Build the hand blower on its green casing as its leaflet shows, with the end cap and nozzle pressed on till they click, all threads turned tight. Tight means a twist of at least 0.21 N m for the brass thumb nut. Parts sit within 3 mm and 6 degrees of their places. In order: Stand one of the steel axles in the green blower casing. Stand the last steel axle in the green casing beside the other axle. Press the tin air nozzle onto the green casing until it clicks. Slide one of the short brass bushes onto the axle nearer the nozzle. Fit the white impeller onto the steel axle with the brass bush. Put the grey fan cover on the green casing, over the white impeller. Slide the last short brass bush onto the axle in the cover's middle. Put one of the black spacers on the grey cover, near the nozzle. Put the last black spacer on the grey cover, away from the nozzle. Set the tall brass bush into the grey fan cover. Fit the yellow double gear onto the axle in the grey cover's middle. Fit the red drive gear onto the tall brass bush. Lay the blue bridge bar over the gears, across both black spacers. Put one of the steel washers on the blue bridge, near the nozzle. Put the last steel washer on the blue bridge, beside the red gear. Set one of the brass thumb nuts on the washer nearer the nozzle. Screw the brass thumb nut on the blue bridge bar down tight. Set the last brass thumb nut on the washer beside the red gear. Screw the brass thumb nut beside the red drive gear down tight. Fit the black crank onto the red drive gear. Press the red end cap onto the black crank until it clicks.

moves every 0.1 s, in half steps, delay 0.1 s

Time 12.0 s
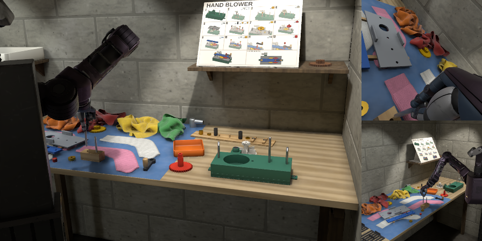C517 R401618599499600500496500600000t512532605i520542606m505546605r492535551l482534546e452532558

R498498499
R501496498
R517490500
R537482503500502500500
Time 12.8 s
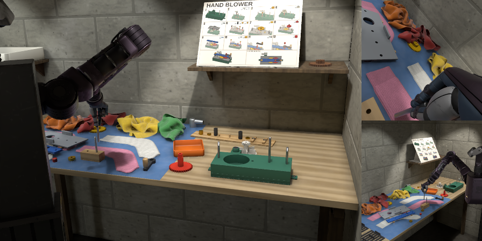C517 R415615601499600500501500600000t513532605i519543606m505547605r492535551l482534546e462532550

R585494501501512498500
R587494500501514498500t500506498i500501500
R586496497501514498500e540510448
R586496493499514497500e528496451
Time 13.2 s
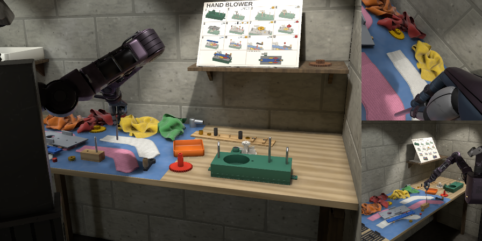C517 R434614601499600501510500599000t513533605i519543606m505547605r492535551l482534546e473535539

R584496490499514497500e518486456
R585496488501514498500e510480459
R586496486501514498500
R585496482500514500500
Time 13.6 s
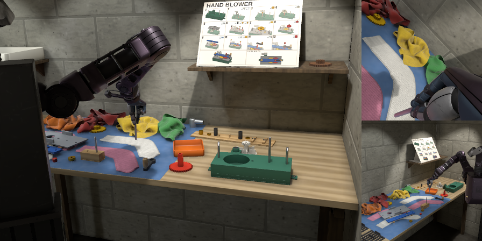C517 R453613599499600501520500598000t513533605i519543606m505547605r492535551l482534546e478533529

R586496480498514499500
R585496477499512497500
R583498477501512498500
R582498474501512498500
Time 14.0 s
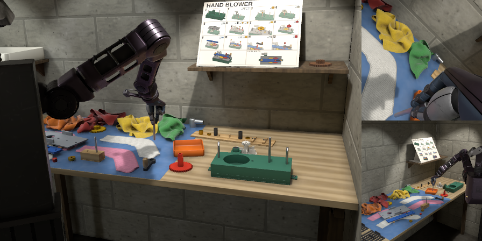C517 R472613595499600500530500596000t513533605i519543606m505547605r492535551l482534546e478527521

R580496472499512497500
R579496469498512499500
R580498467500512500500
R578498466501512498500
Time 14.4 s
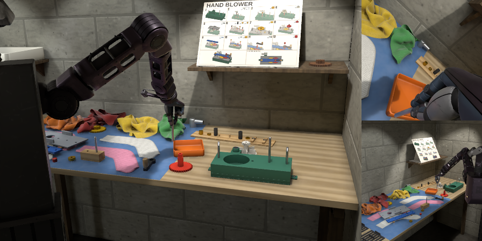C517 R490613588499600500538500593000t513533605i519543606m505547605r492535551l482534546e477523518

R579498465501510498500
R576498461498510499500
R576498461498510499500e478490539
R574498461501510498500e493506525
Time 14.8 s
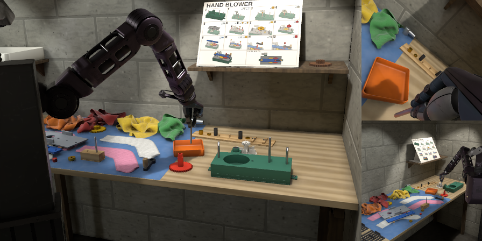C517 R506612581499600500544500590000t513533605i519543606m505547605r492535551l482534546e473519521

R573500456501510498500e501514520
R576498455501510498500e508520518
R576498455498510499500e514526514
R571500455498510499500t499506498i501501499e518530509
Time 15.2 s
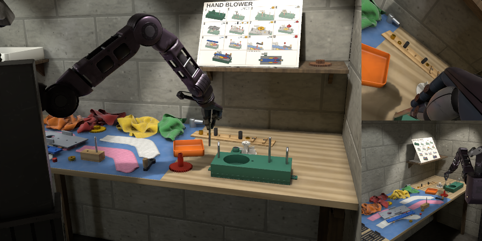C517 R525612571500600501551499586000t513533605i519543606m505547605r492535551l482534546e473521526

R572502454500510500500
R572502454501510498500
R570502453499510497500
R570504453501512498500
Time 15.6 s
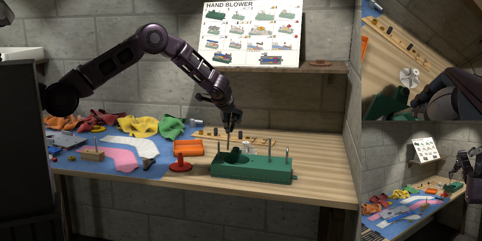C517 R541613561500600500558500582000t512533605i520542605m505547605r492535551l482534546e477528526

R567508456501512498500t501505498i500503500m500498499
R561510460501512498500
R547512470498512499500
R530514483498512499500
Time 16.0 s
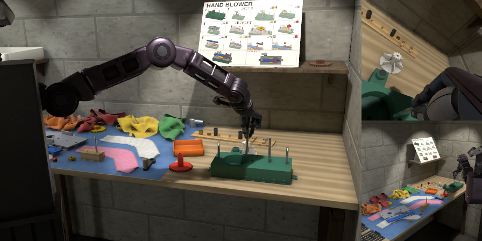C517 R556615551500600500564500576000t512533604i520542606m505548605r492535551l482534546e483539525

R513508492501508498500
hold
hold
hold
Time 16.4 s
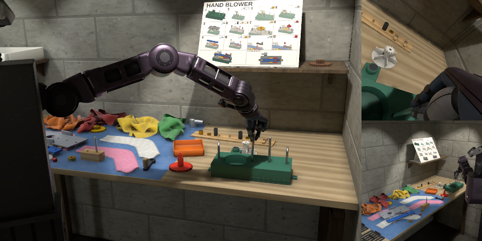C517 R559616550500600500568500573000t512533604i519542606m505548605r492535551l482534546e485544524

hold
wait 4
R499508504
R501518504
R501520503
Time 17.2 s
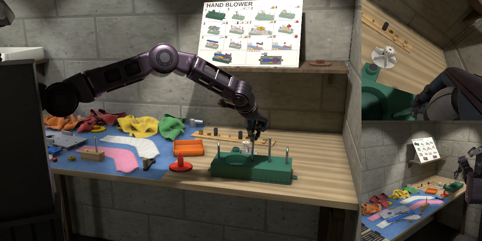C517 R559617550500600500568500573000t512533604i519542606m505548605r492535551l482534546e485545524

R499516502
R497508501
hold
hold
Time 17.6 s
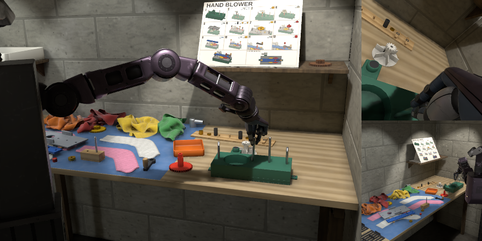C517 R560621550500600500568500573000t512533604i519542606m505548605r492535551l482534546e486548524

R496516501
R495532502
R494536504
R494532504
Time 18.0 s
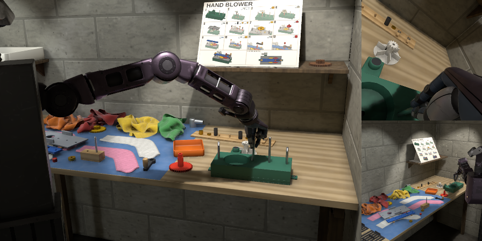C517 R559624551500600500568500573000t512533604i519542606m505548605r492535551l482534546e486550524

R495528502
R496518501t501504499i500501500
R496508501t500501500m500499500
Rt500499500m500501500
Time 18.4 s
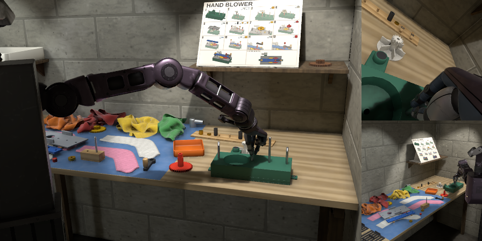C517 R559630551500600500568500573000t512533604i519542606m505547605r492535551l482534546e487554524

Rt500497500i500504501m500504500
Rt500495500i500506501m500506500
Rt501494499i501514500m500507500r500500502l500500501
Rt501497500i501515499m500502500l501499502
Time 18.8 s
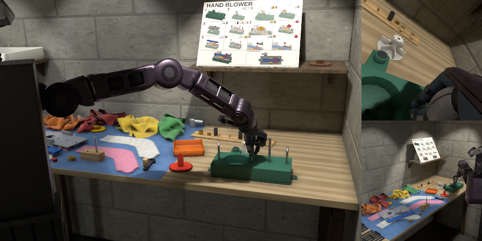C517 R559631551500600500568500573004t512529605i519542605m505551605r492535551l482534546e487554524

Ri501512499m500499500
Ri500502499r500500502l501499502
Ri500498500
Ri500496500r500500502
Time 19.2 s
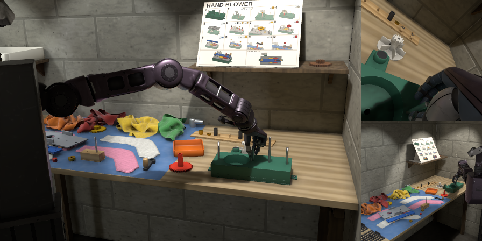C517 R559631551500600500568500573015t513526605i520556605m505552605r492535553l482533548e487554524

Rl500500501
hold
R496494499r500499501
R496476499
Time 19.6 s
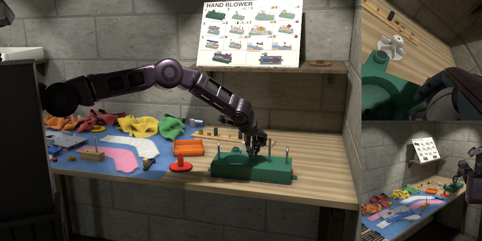C517 R559631551500600500568500573013t513526605i520552605m505552605r492534555l482533550e487554524

R496458501t500497500i500504500m500504500
R489460502500496500500
R479466505500492500500i500503500m500503500
R455470513499484502500
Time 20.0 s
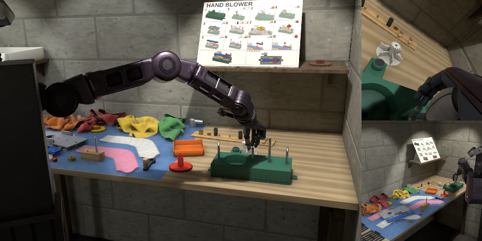C517 R558624552500600500566500575019t513524605i520555605m505555605r492533556l482533550e486549524

R429470519499474502500
R408472524500470500500
R399476527500468500500e473432492
R396480529500468500500e473442492
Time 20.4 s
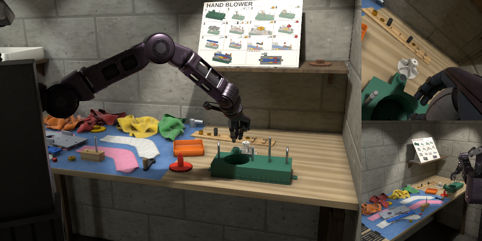C517 R542618556500600500552500586020t513523605i520556605m505556605r492533556l482533550e482535523

R396486529499470502500
R394490528499470502500
R395492526499472502500
R395494526499474502500
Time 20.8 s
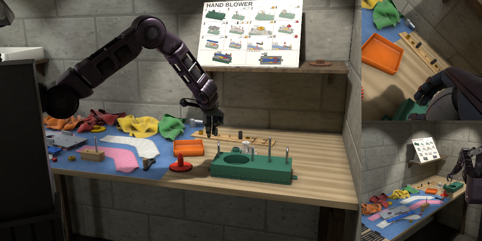C517 R520615562500600500531500595020t513523605i520556605m505556605r492533556l482533550e476523519

R392498527499474502500
R394502528500476500500
R394504528502478501500
R394504528501480503500
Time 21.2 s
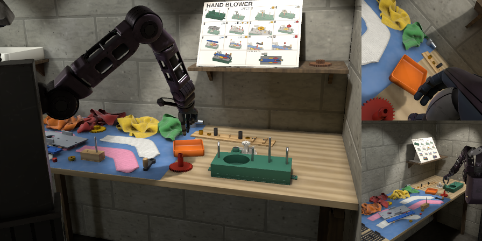C517 R498615568501600500513500599020t513523605i520556605m505556605r492533556l482533550e474518513

R394506528499482502500
R392508527499482502500
R392508527500482500500
R396508529500484500500
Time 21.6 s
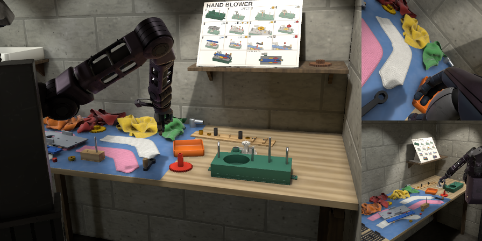C517 R478616573500600500501500600020t513523605i520556605m505556605r492533556l482533550e481526502

R396508530500486500500
R395508532500486500500
R396506530500486500500
R397504531500486500500
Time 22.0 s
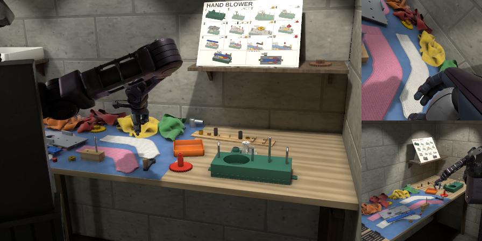C517 R453618581500600500488500599020t513523605i520556605m505556605r492533556l482533550e487539507

R397504531500486500500
R399504532499488502500
R397502533499488502500
R399502532502488501500
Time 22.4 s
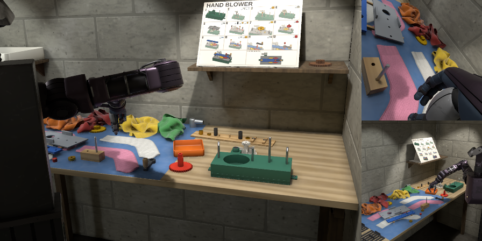C517 R434618587500600500480500598020t513523605i520556605m505556605r492533556l482533550e488556522

R404502529502488501500
R424504524500490500500
R445504516501492498500
R472502507
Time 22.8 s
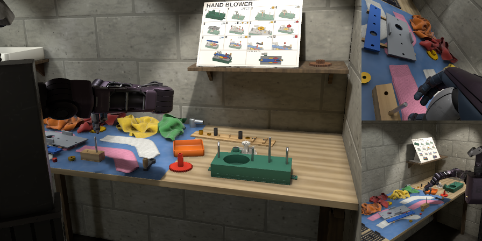C517 R413619594500600500471500596020t513523605i520556605m505556605r492533556l482533550e480577538

R489500500
hold
hold
hold
hold
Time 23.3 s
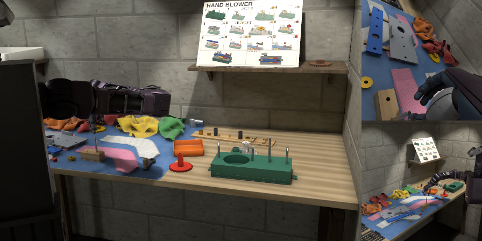C517 R410619595500600500470500595020t513523605i520556605m505556605r492533556l482533550e478581541

R501500498
hold
R499500497
hold
hold
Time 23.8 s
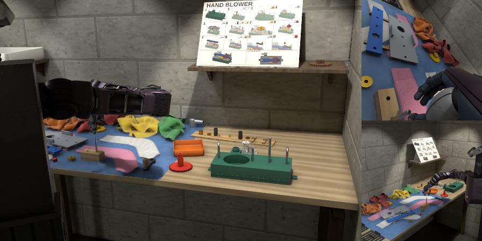C517 R411619594500600500470500595020t513523605i520556605m505556605r492533556l482533550e478580541

R498518499
R501538498501500503500
R501544498
R498540499
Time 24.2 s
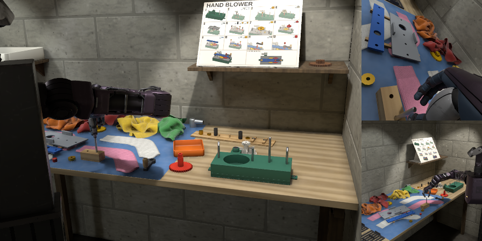C517 R411625594499600500470499595020t513523605i520556605m505556605r492533556l482533550e478581540

R498530499
R498520499
R498510499501500498500
hold
